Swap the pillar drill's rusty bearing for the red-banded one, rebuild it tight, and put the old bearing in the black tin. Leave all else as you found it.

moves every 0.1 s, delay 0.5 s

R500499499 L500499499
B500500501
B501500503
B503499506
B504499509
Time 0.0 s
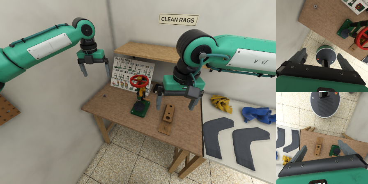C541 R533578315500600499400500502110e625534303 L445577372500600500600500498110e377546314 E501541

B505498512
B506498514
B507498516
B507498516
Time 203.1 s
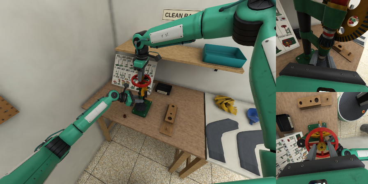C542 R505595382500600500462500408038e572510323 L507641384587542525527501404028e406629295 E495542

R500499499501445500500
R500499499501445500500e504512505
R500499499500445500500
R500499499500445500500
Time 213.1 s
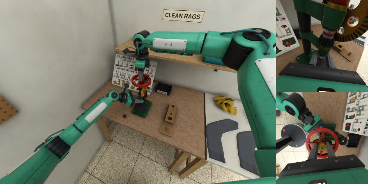C542 R505595382499600501533499594029e583531330 L508641384587542525527501404028e406629295 E495542

R499499496499555500500
R499499496499555500500
R499499496498555500500e490490498
R499499496498555500500e489488497
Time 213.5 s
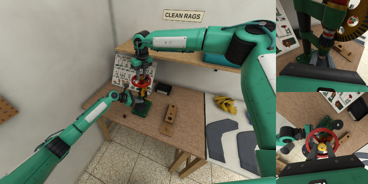C542 R505595382500600501592500539029e582526328 L507641384587542525527501404028e406629294 E495542

R498499496499555500500
R498499496499555500500
R498500496499555500500
R498500496498554500500
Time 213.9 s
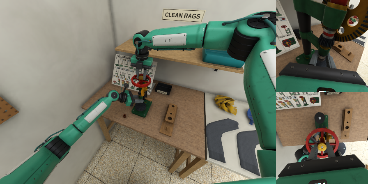C543 R505595382500600501591501458029e580522327 L507641384587541525527501404028e406629294 E495542

R498500497498551500510
R498499497498532500509
R499499498499511500500
hold
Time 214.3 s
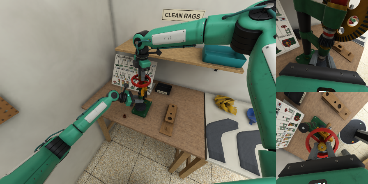C542 R505595382499600501529501404029e577516325 L507641384588541525527501404028e406629294 E495542

R500500499500496500500
R500499499500477500500
R500499499500456500500e504512506
R501499499500446500500
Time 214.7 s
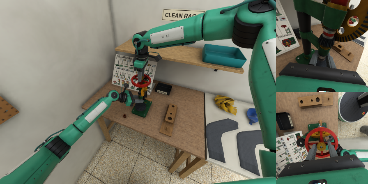C542 R505595382500600500462500407038e574511323 L508641384587542525527501404028e406629295 E495542

R501499499500445500500
R500500499500445500500
R500500499501445500500
R500499499501445500500
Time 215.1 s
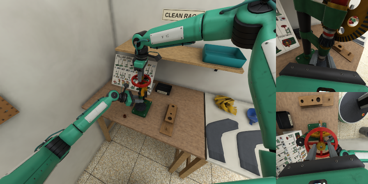C542 R505595382500600500475500403038e574513324 L508641384587542525527501404028e406629295 E495542

R500499499500445500500e503512504
R501500499500445500500
R500499499500445500500
R501499499500445500500
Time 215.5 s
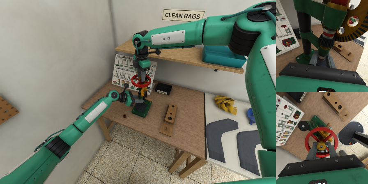C542 R505595382500600500554500416038e578518326 L507641384587542525527501404028e406629295 E495542

R500499499501446500500
R500500499501446500500e502510503
R500499499500445500500
R500499499500445500500
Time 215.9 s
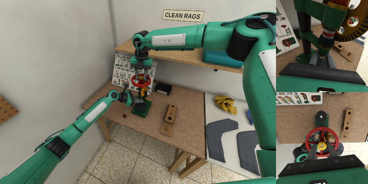C542 R505595382500600500599500483038e580523328 L507641384587542525527501404028e406629295 E495542

R501500499500445500500
R501499499500445500500e500509503
R500499499500445500500
R500499499500445500500
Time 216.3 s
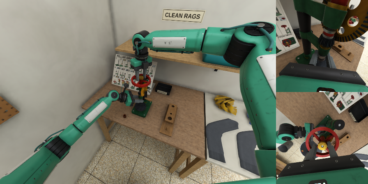C542 R505595382500600500579500561038e582528329 L507641384587542525527501404028e406629295 E495542

R500500499500445500500
R500500499500445500500e499508502
R500499499500445500500
R500499499500445500500
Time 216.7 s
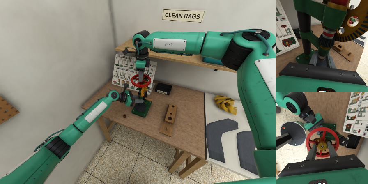C542 R505596382500600500508500600038e583532330 L507641384587542525527501404028e406629295 E495542

R501499499500445500500
R501499499500445500500e498506502
R500499499500445500500
R500500499501445500500
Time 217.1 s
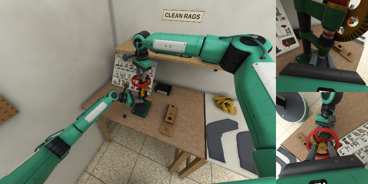C542 R505596382500600500431500573038e584536331 L507641384587542525527501404028e406629295 E495542

R500500499500449500500
R500499499500468500500
R500499499
R500499499500498500500
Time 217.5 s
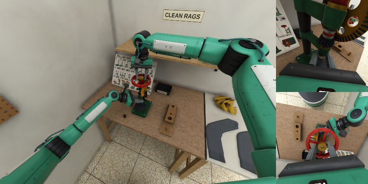C542 R505595382500600500400500498038e584539332 L507641384587542525527501404028e406629295 E495542

R500499499500500500462
hold
hold
hold
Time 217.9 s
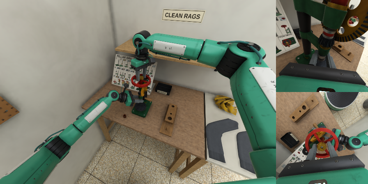C542 R505595382500600500424500435038e585541332 L507641384587542525527501404028e406629295 E495542

hold
hold
R500499498500523500500
R500499498500546500500e498494499
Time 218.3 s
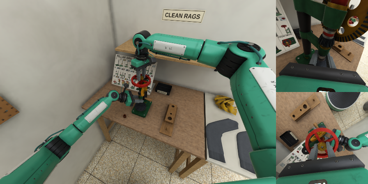C542 R505595382500600500425500433029e585541332 L507641384587542525527501404028e406629295 E495542

R500499498500554500500
R500499498500555500500
R500499498499555500500
R500499498499555500500e495493500
R500499498499555499500
R501499498499555499500
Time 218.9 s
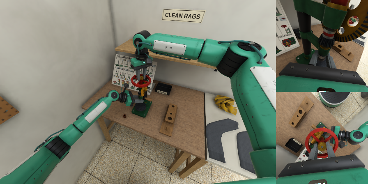C542 R505595382500600500407500462029e585540332 L507641384587542525527501404028e406629295 E495542

R501500498500555499500
R501500498500555499500
R501500498499555500500e495492499
R501500497499555500500
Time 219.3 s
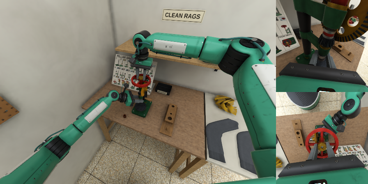C542 R505596382499600500410499543029e584537331 L507641384587542525527501404028e406629295 E495542

R501500497498556500500
R501500497498555500500
R500500497498555500500e493492499
R500500496498555500500
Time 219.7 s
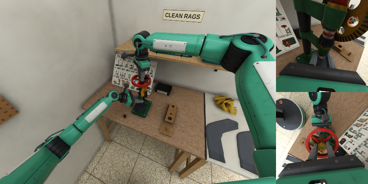C542 R505596382500600501471499596029e584535331 L507642384587542525527501404028e406629295 E495542

R500500496498555500500
R500500496498555500500
R499500496499555500500
R499500496499555500500e491490498
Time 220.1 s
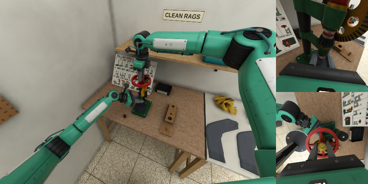C542 R505596382499600501552499585029e583531330 L508642384587542525527501404028e406629295 E495542

R499500497499555500500e491489497
R499500497499555500500
R499500497499556500500
R500500498499557500500
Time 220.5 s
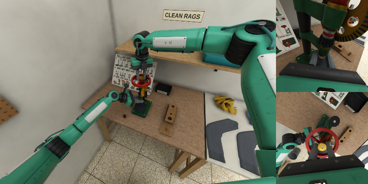C542 R505596382500600500598500519029e581526328 L507642384587542525527501404028e406629294 E495542

R500500499500557500500
R501500499499556499500e487487496
R501500498499557499500
R501500497499553500500
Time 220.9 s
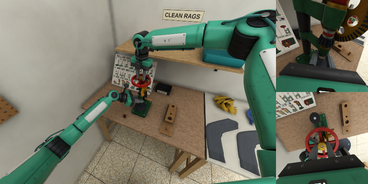C542 R505596382500600500581500441029e579521327 L507641384588542524526501403028e406629295 E495542

R501500496499534500500
hold
hold
hold
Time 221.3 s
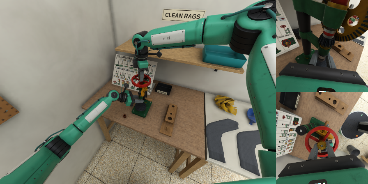C542 R505596382499600501511501401029e576515325 L508642384588542524526501403028e406629295 E495542

R500499496499500500513 L500500499498499500522
hold
R500499498
hold
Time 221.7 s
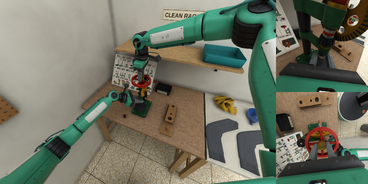C543 R505596382500600501461501408029e573512323 L507642384588542524526501404028e406629294 E495542

R500495499 L496497499
R500487499 L489493496
R501480497 L480489493
R503478495 L473486490
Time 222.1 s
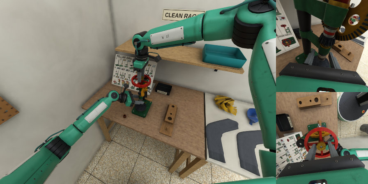C542 R505596381500600500461500408041e574512323 L507642384588542524527500404050e406629294 E495542

R508475491 L471480483500500500507
R516470485 L472475473
R521470480500500500515 L476473465500500500505
R521474480 L481471461e466492482
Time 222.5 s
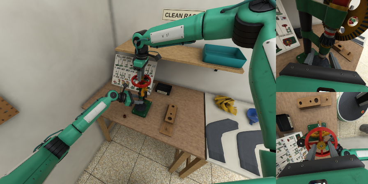C543 R505594381500600500461500408041e573511323 L505641383587542524527500404050e404629294 E495542

R519479482500500500518 L487475465
R517484485 L492483474500501500500
R520485483 L496490485
R527482476 L499495494
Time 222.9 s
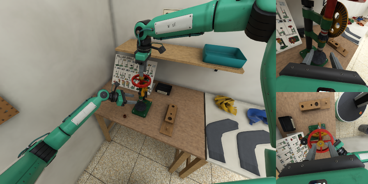C543 R509583378500600500461500408041e579505318 L493633376587542525528500404057e392627288 E495542

R528482475 L501498498
R522486480
R512492488e508495491
R504497495e500497497
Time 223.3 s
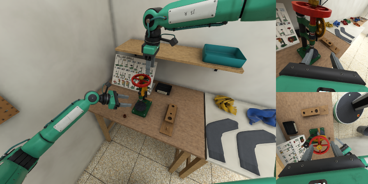C542 R517573371499600500461500408061e588499312 L486622363587542525528500404060e380624281 E495542

R500499499500500499500e498500502
Re498501503
hold
hold
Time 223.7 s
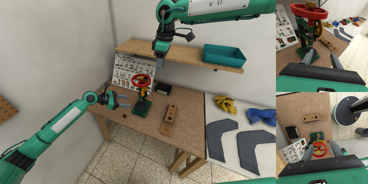C542 R527566361499600500461500408061e599496303 L486621361587542525527500404060e378624281 E495542

R500499498
L501499498
hold
hold
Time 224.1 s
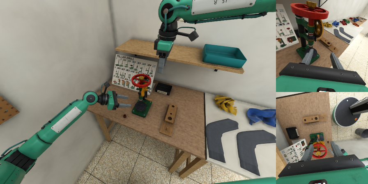C542 R528566360500600500461500408061e600495302 L486622361587542524527500404060e379624281 E495542

L500499499
hold
hold
R500503499e499505502 L500502499e501504501
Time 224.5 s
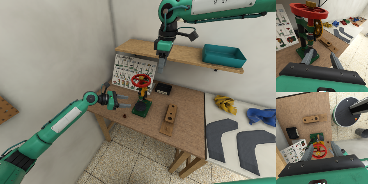C542 R528566360500600500461500408061e600495302 L486622361587542524527500404060e379624281 E495542

R500509499e499511502 L500508499e501510501
R501515499e499517502 L500515499e501516501
R501519499e499521502 L501520500e501520501
R500524499e499523503 L501524499e502523500
R500524499e499523503 L500524499e502523499
R500521498e499522502 L500521499e501521500
R500519498e499521502 L500519499e501520501
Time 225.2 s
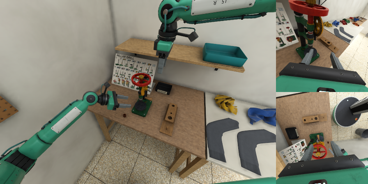C542 R528566360500600500461500408061e600494302 L486622361587542525527500404060e379623281 E495542

R500519499e498521502 L500519499e501520501
R500519499e498522502 L500519499e501520501
R500519499e499522502 L500519499e501521501
R501519499e499522502 L500519499e501521501
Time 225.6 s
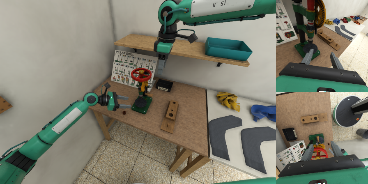C542 R528568360500600500461500408061e600494302 L486623361587542524527500404060e379623280 E495542

R501519499e499521502 L501519499e501520501
R500518498e498520502 L501518499e501519501
R500518498e498520502 L500518499e501519501
R500518499e498521502 L500518499e501520501
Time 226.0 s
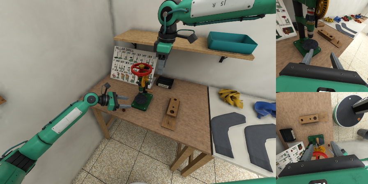C542 R528568360500600500461500408061e600494302 L486623361587542524527500404060e379623280 E495542

R500519499e499522502 L500519499e501521501
R500517499e498521501 L500516499e501520502
R500511499e498518500 L500511499e500516503
R500504499 L500504499
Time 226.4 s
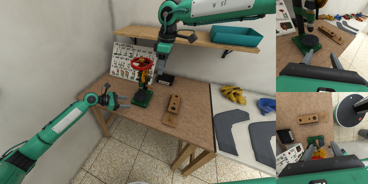C542 R528568360500600500461500408061e600494302 L486623361587542524527500404060e379623280 E495542

hold
hold
hold
hold
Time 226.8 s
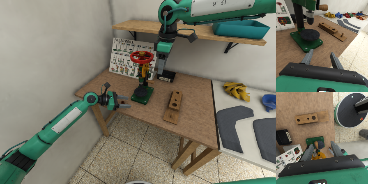C542 R528567360500600500461500408061e600494302 L486622361587542524527500404060e379623280 E495542

R494501493501497500500 L495497495
R485503485502492500500 L489493489
R473507477504485500500 L479487481
R465513472507479500500 L471483475
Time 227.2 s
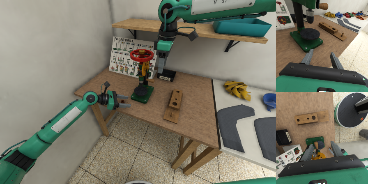C542 R528566360500600500461500408061e600495302 L486622361587542525527500404060e379624281 E495542

R459519473509472499500 L467481472
R458524478510466498495 L466479472
R459529487512461495500 L467480472
R460534494514457493495 L467480471
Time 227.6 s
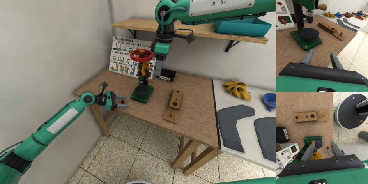C542 R525567357500600501467501406061e599494302 L484620359587542525527500404060e376623279 E495542

R463536501514455491500 L468480472
R466537507515455488500e459511518 L470481474
R470539514516456486500e456512516 L478486480
R472540520515458485500e456516517 L486491487
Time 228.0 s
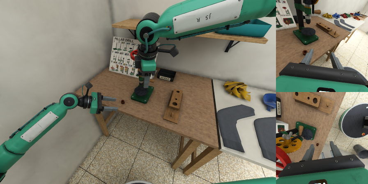C542 R506576347499599516515516402056e591493305 L468611347587542525527500404060e364617268 E495542

R476541526514464485500 L494495494
R479540530513469485500
R483538533511475487500
R486534534509481489500e475532516
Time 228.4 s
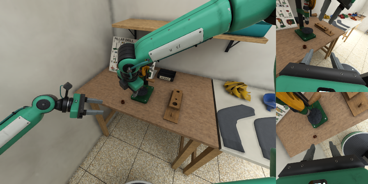C542 R490593349497593536575525439050e575497313 L454603335587542525527500404060e351607254 E495542

R491525528507487492500e489534517
R496516520505492495500e500530515
R501507512e503518509
hold
